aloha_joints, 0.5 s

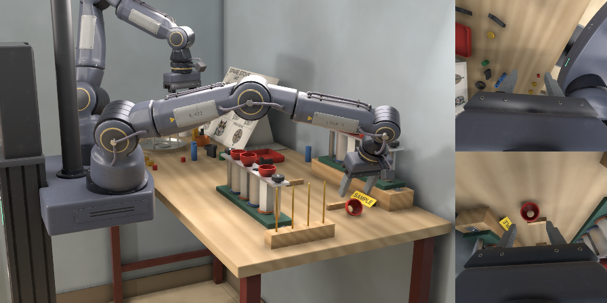R joints 27 65 -15 25 23 93 62, 609 -432 70, 5 49 -87, -100 9 0, 63. L joints -34 12 -2 115 -18 65 -32, 331 87 207, 0 0 -100, -96 -27 0, 57. Torso joints 506. Base. Camera -265 -1573 549, 40 88 -26, 91 -41 0
[-0.598, 0.208, -0.030, 2.009, -0.319, 1.133, -0.566, 0.52, 0.465, 1.142, -0.268, 0.431, 0.401, 1.627, 1.082, 0.57, 0.506, 0.000, 0.000, 0.000]

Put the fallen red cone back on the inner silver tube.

[-0.598, 0.207, -0.030, 2.009, -0.319, 1.133, -0.566, 0.52, 0.486, 1.199, -0.262, 0.445, 0.403, 1.560, 1.058, 0.21, 0.506, 0.000, 0.000, 0.000]
